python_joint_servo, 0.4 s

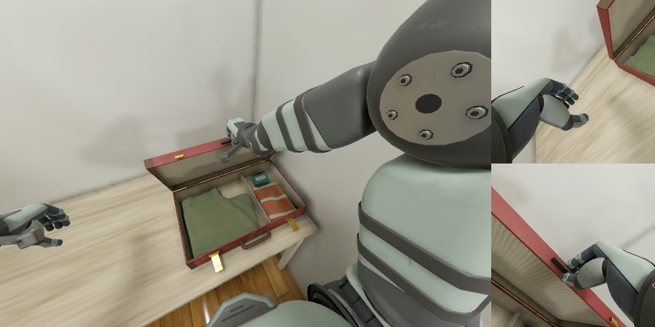R joints 166 -9 5 123 -1 23 8, 555 -133 398, 47 6 -88, 88 6 47, 4, tips 12 26 105, 18 42 106, 3 44 105, -10 44 102. L joints 170 66 44 134 78 -6 -24, 399 307 370, 0 0 -100, -100 -9 0, 30, tips 13 -18 104, 18 -61 105, 3 -61 105, -11 -61 103. Torso joints 777. Base. Head -20 46. Camera 127 -28 732, 66 -24 -72, -34 -94 0
right.servo_j([2.900, -0.151, 0.090, 2.154, -0.024, 0.408, 0.137])
right.gripper.move(0.004)
right.move_thumb(0.012, 0.026, 0.105)
right.move_index(0.018, 0.042, 0.106)
right.move_middle(0.003, 0.044, 0.105)
right.move_ring(-0.010, 0.044, 0.102)
left.servo_j([2.965, 1.156, 0.776, 2.339, 1.363, -0.111, -0.424])
left.gripper.move(0.030)
left.move_thumb(0.013, -0.018, 0.104)
left.move_index(0.018, -0.061, 0.105)
left.move_middle(0.003, -0.061, 0.105)
left.move_ring(-0.011, -0.061, 0.103)
torso.move(0.777)
base.move(0.000, 0.000, 0.000)
head.move(-0.349, 0.799)

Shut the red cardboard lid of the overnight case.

right.servo_j([2.909, -0.148, 0.124, 2.265, 0.017, 0.557, 0.161])
right.gripper.move(0.001)
right.move_thumb(0.014, 0.041, 0.100)
right.move_index(0.017, 0.033, 0.102)
right.move_middle(0.004, 0.042, 0.103)
right.move_ring(-0.011, 0.042, 0.101)
left.servo_j([2.960, 1.155, 0.774, 2.333, 1.360, -0.109, -0.428])
left.move_index(0.017, -0.062, 0.105)
